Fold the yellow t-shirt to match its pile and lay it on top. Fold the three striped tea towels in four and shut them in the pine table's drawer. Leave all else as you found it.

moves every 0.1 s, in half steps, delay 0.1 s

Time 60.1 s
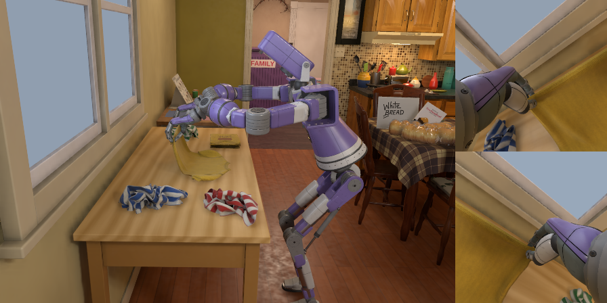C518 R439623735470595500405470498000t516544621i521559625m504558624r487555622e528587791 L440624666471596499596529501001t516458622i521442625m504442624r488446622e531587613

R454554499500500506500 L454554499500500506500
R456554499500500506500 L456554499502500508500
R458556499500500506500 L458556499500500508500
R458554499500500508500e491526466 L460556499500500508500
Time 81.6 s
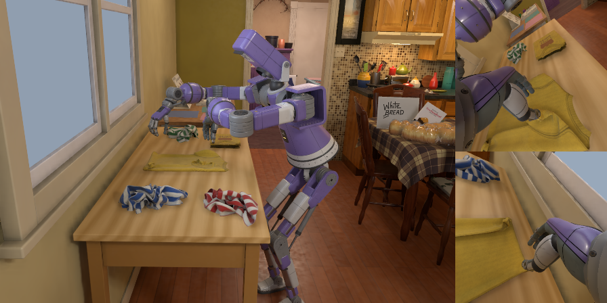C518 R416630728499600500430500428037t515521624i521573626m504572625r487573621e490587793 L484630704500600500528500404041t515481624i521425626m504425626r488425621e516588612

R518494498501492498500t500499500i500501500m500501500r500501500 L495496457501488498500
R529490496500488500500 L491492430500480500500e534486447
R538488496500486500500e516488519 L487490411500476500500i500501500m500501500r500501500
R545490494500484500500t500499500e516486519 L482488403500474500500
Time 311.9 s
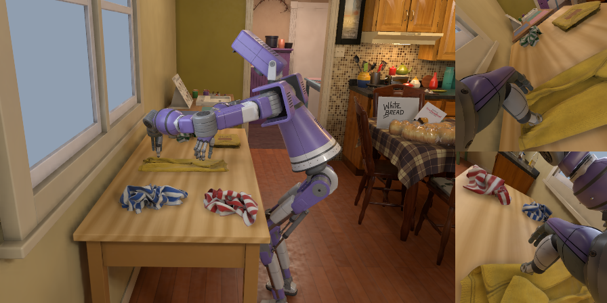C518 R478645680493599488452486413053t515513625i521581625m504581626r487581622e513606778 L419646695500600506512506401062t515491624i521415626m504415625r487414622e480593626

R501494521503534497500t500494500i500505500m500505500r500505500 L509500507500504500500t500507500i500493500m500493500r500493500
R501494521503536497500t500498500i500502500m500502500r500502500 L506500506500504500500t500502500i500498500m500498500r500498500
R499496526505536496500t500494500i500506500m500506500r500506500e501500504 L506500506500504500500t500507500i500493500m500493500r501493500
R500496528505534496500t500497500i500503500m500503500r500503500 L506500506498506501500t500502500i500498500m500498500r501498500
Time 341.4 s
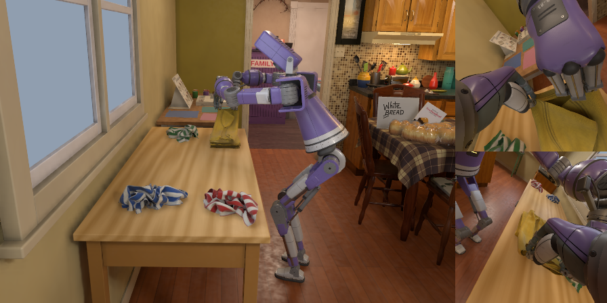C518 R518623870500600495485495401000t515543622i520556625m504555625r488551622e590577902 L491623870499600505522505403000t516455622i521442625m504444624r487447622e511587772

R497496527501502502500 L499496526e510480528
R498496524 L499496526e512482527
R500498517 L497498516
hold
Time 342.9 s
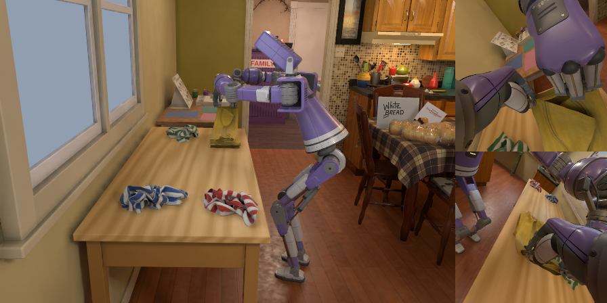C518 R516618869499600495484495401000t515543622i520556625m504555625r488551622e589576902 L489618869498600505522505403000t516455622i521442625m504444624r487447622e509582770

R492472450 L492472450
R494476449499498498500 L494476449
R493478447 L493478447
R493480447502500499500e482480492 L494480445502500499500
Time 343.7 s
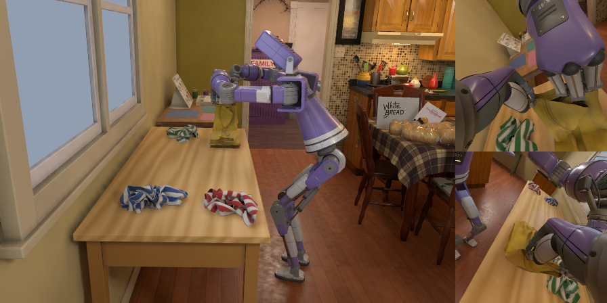C518 R513610847500600498484498401000t515543622i520556625m504555625r488551622e582570898 L487610847498600508522508403000t516455622i521442625m504444624r487447622e503581747

R496490442506500500500 L496492444504500500500
R496492444506500500500 L496492444504500500500
R498494443506500498500e470480483 L498492443506500500500
R499496441506500498500e472480481 L499496441506500500500
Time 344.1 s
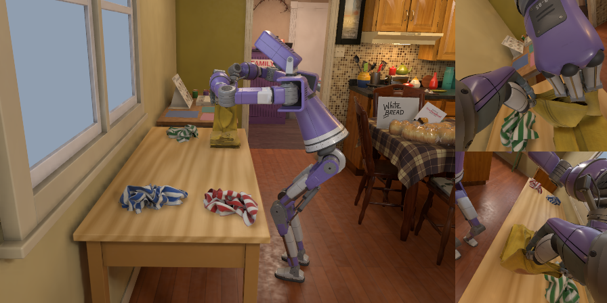C518 R513609836501600503484503401000t515543622i520556625m504555625r488551622e576567895 L486608835498599512523512403000t516455622i521442625m504444624r487447622e502583734

R500498442506500500500e470480477 L500500442507500502500e505504434
R501504444508498499500 L501504444508500504500
R503508444510498498500 L501508444510500503500
R503516444510498498500 L503516444511500502500
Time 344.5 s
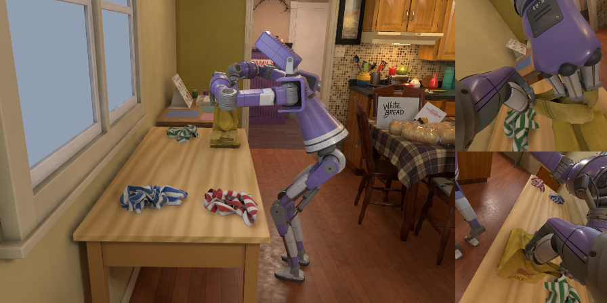C518 R513609824502600509485509402000t515543622i520556625m504555625r488551622e569564890 L486609824496598518522519404000t516455622i521442625m504444624r487447622e504585720

R501522444510498498500 L503522444513500501500
R501526446510498498500 L503526445511500502500
R502528448510498498500 L502528448511500502500
R503530450509498501500e465490464 L503532450511500502500
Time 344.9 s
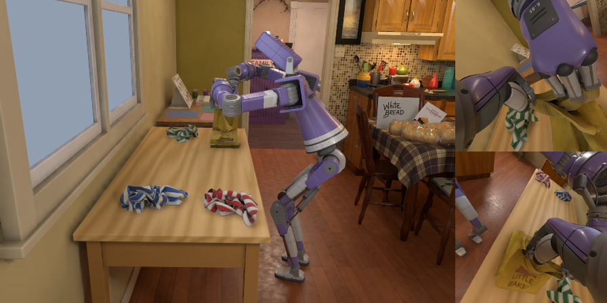C518 R513613814503599516486516402000t515543622i520556625m504555625r488551622e563563885 L487613814494596526522526406000t516455622i521442625m504444624r487447622e508589709

R503530450509498501500e467488463 L503532450511500502500
R503530450510498498500 L502534448511500502500
R502532452510498498500 L501532451511500502500
R502536454510498498500 L502536454511500500500
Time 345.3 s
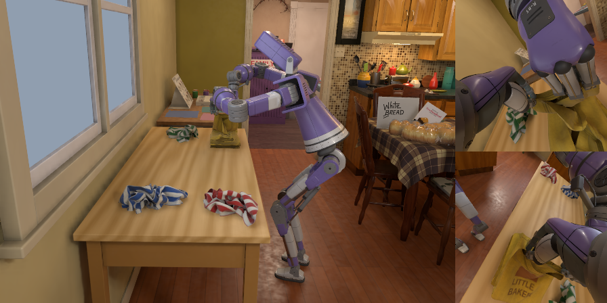C518 R514619804503597523488523403000t515543622i520556625m504555625r488551622e556561877 L487620804492594534522535409000t516455622i521442625m504444624r487447622e515593696

R502538454511496500500 L502538454511500502500
R501538457511496500500 L502540459511502502500
R502542459510498498500 L502542459511500502500
R502542459508498499500e472504453 L502544459511500502500
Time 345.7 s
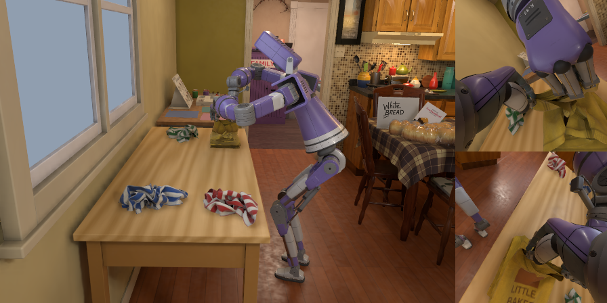C518 R514628794503595531490531406000t515543622i520556625m504555625r488551622e547563866 L487628794491590542521543412000t516455622i521442625m504444624r487447622e525595684

R502544461508498499500 L502544461510500503500
R502544461509498501500 L502546461511500502500
R503546463511498500500 L503546463511500502500
R501546463509498501500 L501548463511500502500
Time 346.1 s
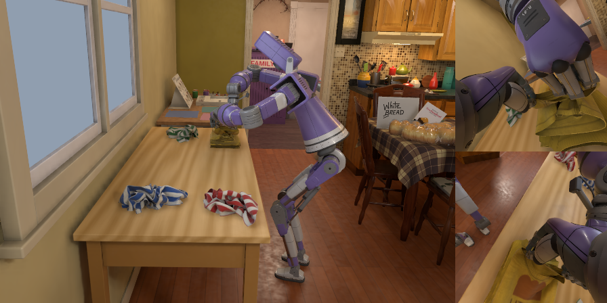C518 R515636788503593537492537407000t515543622i520556625m504555625r488551622e543564859 L488636787489587549520550416000t516455622i521442625m504444624r487447622e530596680

R503544467508498499500 L500544466511500502500
R503536473506498500500 L502540471510500503500
R501526480504498500500 L503530480508500504500
R500514489 L501516491
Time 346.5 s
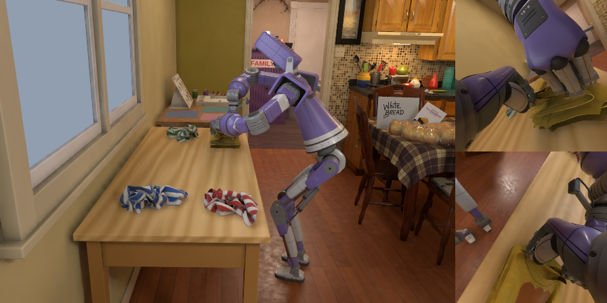C518 R515645781503591542493542410000t515543622i520556625m504555625r488551622e539568848 L488645781488582555519557420000t516455622i521442625m504444624r487447622e538603676

hold
L500500500
hold
hold
R502508499 L497508499e497502503
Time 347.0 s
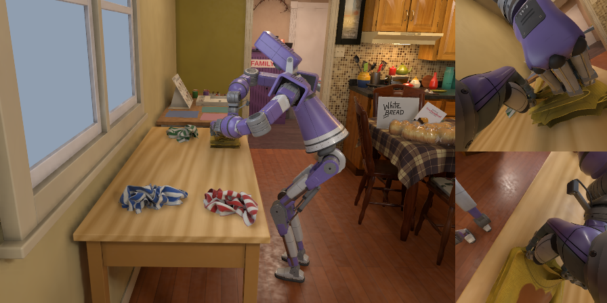C518 R515646781503591542493542410000t515543622i520556625m504555625r488551622e539569847 L488646780487582556519557420000t516455622i521442625m504444624r487447622e539604676

R502516499i500492497 L495516498e499506503
R503518497499500498500t501507498i500494498m501498499r500502500e498504494 L496516495500502500500t501493497i499508498e501506502
R500512494497500499500t500497501i500499500m500502500r500506500 L500510494498502501500i499507498
R500506494t500491502i500503501m500504501r500508500 L499506492t500497499i500505499m500501500r500498500
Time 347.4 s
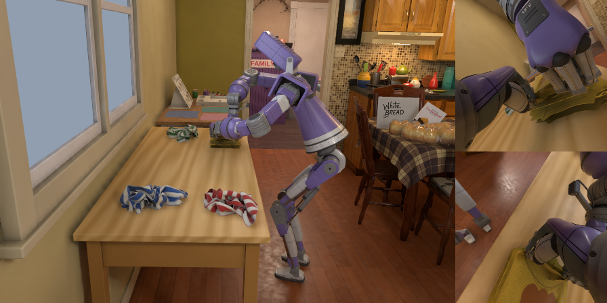C518 R515649780503591542494542409000t515543623i521556625m504555625r488553622e538570847 L488649779488582556518557420000t516456622i521443625m504444624r487447622e539604676

R500504496496500501500t500490502m500505501r500507500 L500504494496500500500t500504501i500500499m500498500r500495500
R500502496496500500500t500489501i500506500m500506500r500507500 L500502494t499512502i500495500m500494501r500491500
R500500494494500500500t500496501i500503500m500502500r500502500 L498500494496500500500t499510502i500497500m500496500r500494500
R501500491494500500500t500494500i500506500m500505500r500505500 L499502492493500498500t500513502i500492501m500493501r500492500
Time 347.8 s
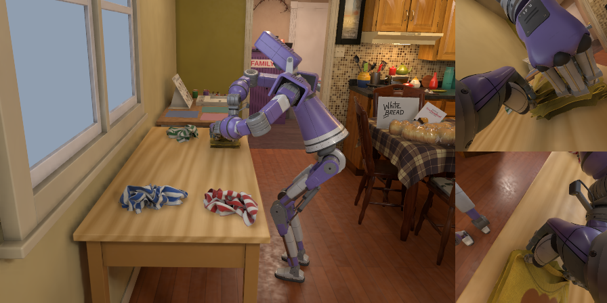C518 R515649779503592539494539408014t515532624i521561625m504561625r488562622e538571847 L488649778488584554518555418010t515465624i521440625m504440625r487440622e539603676

R501500487492500501500t500498500i500503500m500502500r500502500 L500500487490500497500t500505501i500497501m500497501r500497500
R500500477485500501500t500496500i500505500m500505500r500505500 L501498478483500495500t500506500i500495500m500495500r500494500
R501498468479500501500t500498500i500502500m500502500r500502500 L501498468477500496500t500501500i500499500m500499500r500498500
R501498463477502502500t500497500i500503500m500503500r500503500 L499496462476500494500t500503500i500497500m500497500r500496500
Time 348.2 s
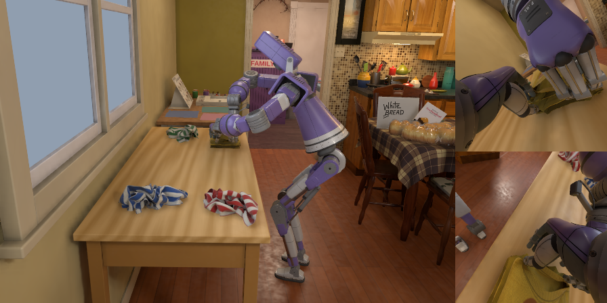C518 R515649774502595530493530405022t515528624i521566625m504565625r488566622e538574848 L488649773490589544520545413022t515472624i521435625m504435625r487434622e538597674

R501498463479504501500m500502500r500502500 L501496461476500494500m500498500r500498500
R501494463481504501500t500498500i500502500m500502500r500502500 L499492462477500496500t500502500i500497500m500497500r500498500
R501490463482506503500t500498500m500502500r500502500 L499490462479498495500
R501484463484508502500i500501500e499498498 L498484465483496495500t500502500r500499500
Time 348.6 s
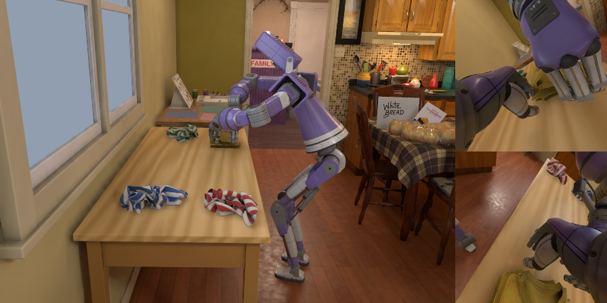C518 R516648766502599516490516402026t515526624i521568625m504568625r488568622e538577849 L488648765493595529521530407026t515474625i521432625m504432625r487432622e538591672

R503482467486510503500i500501500 L498480467488492496500i500499500m500499500r500499500
R504476471490510502500t500499500m500501500r500501500 L495474470490490497500
R505470475490508502500t500499500i500501500 L493470475490490497500t500501500i500499500m500499500r500499500
R507468478490508502500 L490466478490492497500
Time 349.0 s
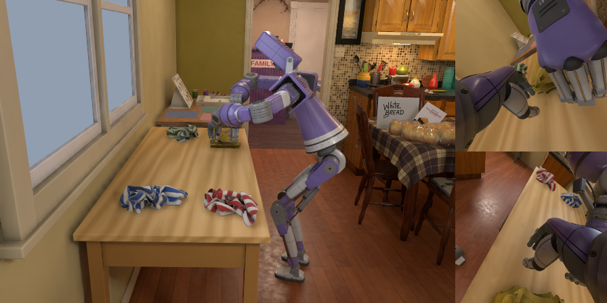C518 R516643759501600508484508402029t515525624i521569625m504569625r488569622e538575848 L487643758494598521528522406029t515475625i521431625m504431625r487431622e541586670

R508466482492508501500t500499500i500501500m500501500r500501500 L489466483492492496500t500501500i500499500m500499500r500499500
R507464485494508502500 L488464485493492498500
R506464487494508502500 L489464487493494498500
R507470491494506500500 L491470493495496498500
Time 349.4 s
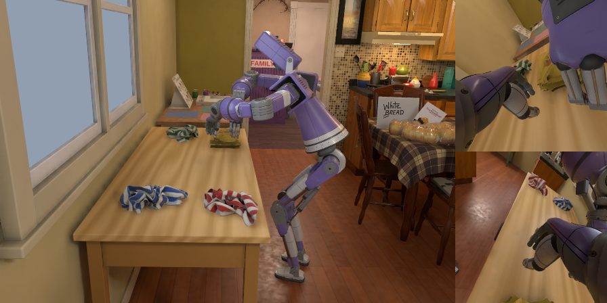C518 R518637756501600503478503402030t515524624i521570625m504570625r488570622e538572848 L485637755495599516533517407030t515476625i521430625m504430625r487430622e541584669

R505476496494504500500e503482503 L494478496495496498500
Re503486501
hold
R500502500 L500502500
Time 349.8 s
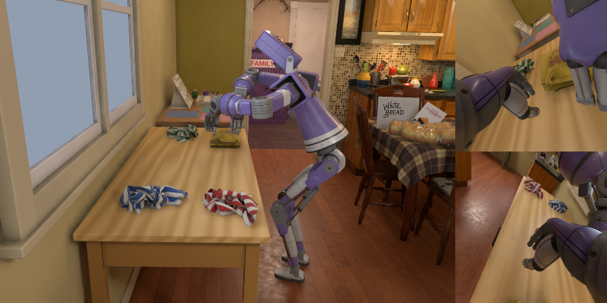C518 R519633755500600500476500403030t515524624i521570625m504570625r488570622e539569849 L484633754495599513535514407030t515476625i521430625m504430625r487430622e541583670

hold
Ri500501500
Rt515505500i501511501m500505502r500501500
Rt539523493i502535497m500523504r499512502
Rt551544478i504554486m500557496r497535500
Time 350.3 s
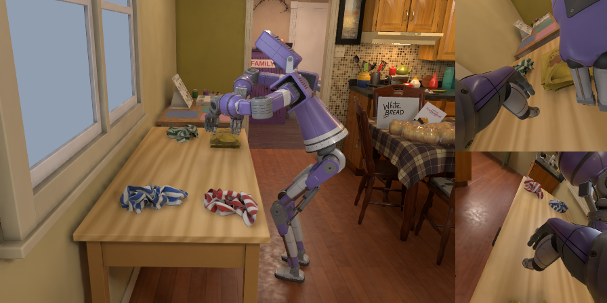C518 R519633755500600500476500403033t523526625i521576626m504573626r488571622e539569849 L484633754495599513535514407030t515476625i521430625m504430625r487430622e541583670

Rt538559462i505559473m501571480r496561486
Rt504561455i503537478m501552479r496558476
Rt490539469i501516488m501524484r498534481
Rt484519486i501507493m500510491r499512490
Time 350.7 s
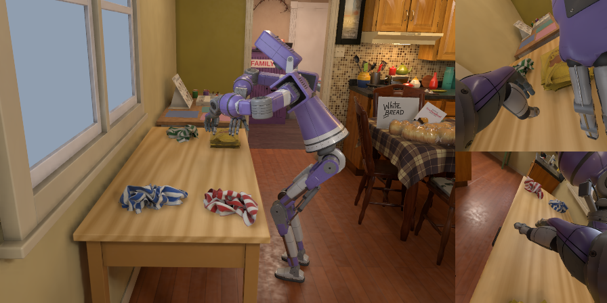C518 R518633755500600500476500403033t568593581i526638603m504645611r483635607e539569849 L484633754495599513535514407030t515476625i521430625m504430625r487430622e541583670

Rt492505498i501505495m500508492r499507493
R501500502500502500500t496502500
R499500509499508503500i500501498
R497502520495516504500
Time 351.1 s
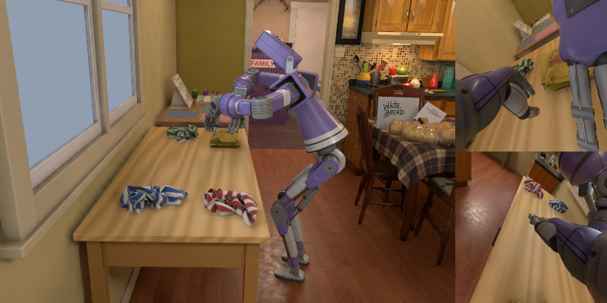C518 R519633755500600500475500403030t556603575i527644597m504653602r482644598e539568850 L484633754495599513535514407030t515476625i521430625m504430625r487430622e541583670

R497504531491524505500t500501499
R494506541490530508500
R493508543488534509500
R493510545488536509500
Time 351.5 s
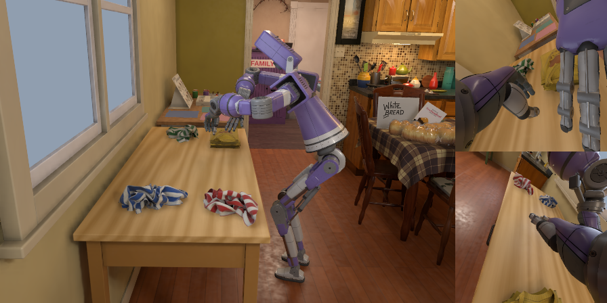C518 R517634761496600495461494408030t556604574i527643597m504654602r482645598e542568856 L484633754495599513535514407030t515476625i521430625m504430625r487430622e541583670

R491512544488536509500
R489512545489536510500e523552545
R487514545489536510500e525552544
R487516545488536509500
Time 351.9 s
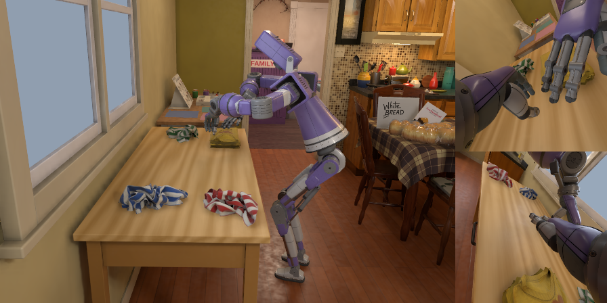C518 R515636770487599489440483422030t556604574i527643596m504654602r482645597e546577867 L484633754495599513535514407030t515476625i521430625m504430625r487430622e541583670

R486514543488536509500
R486516543488536509500
R485518546491536510500
R483518545493536511500
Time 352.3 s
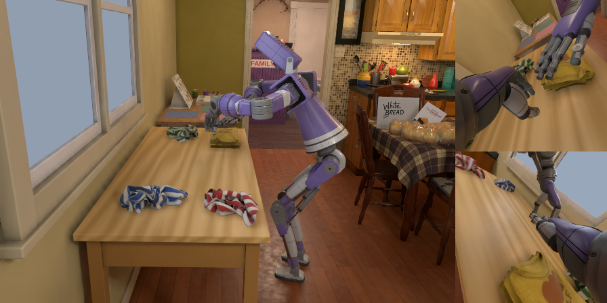C518 R512639779478596485423473442030t556604574i527644596m504654602r482645597e553590875 L484633754495599513535514407030t515476625i521430625m504430625r487430622e541584669

R479520548494536513500
R475522552496536512500e526540512
R471524553498536511500e522534507
R471526553498538511500e518536502
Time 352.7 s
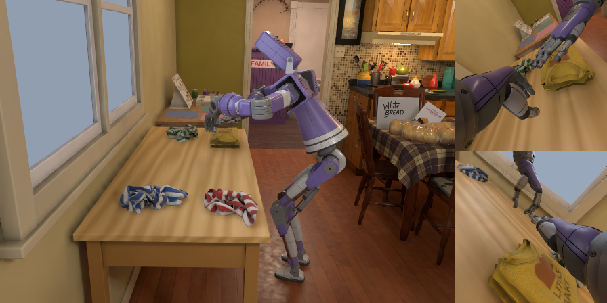C518 R507643790465593488413463468030t556604574i527644596m504654602r482645597e560601879 L484633754495599513535514407030t515476625i521430625m504430625r487430622e541583670

R474530544498536511500e515544494
R477536536499536513500e512548485
R486546520498530511500e509550478
R495556510498522507500e509548478
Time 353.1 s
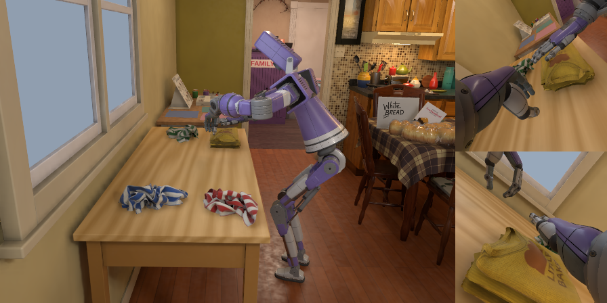C518 R501650799455589497411455492030t556604574i527644596m504654602r482645597e562611876 L484633754495599513535514407030t515476625i521430625m504430625r487430622e541583670

R499556503e509538484
R498546501501504502500e508526488
R500526500e505512496
hold
